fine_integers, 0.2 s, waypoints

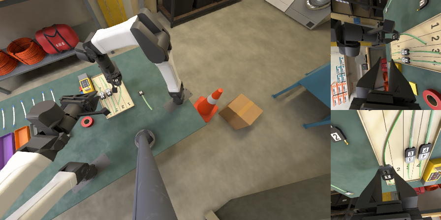R 355 -79 71, 23 -3 -97, 22 98 2, 31. L 275 37 173, 70 -60 -38, -23 31 -92, 27. Camera -118 -37 619, 27 -24 -93, -66 -75 0
35484,-7870,7075,3227,28888,-85,3118,27518,3692,17275,-8618,20852,-13503,2656

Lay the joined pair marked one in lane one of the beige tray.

35464,-7944,6851,3118,28884,-103,2095,27517,3692,17273,-8614,20840,-13515,2656
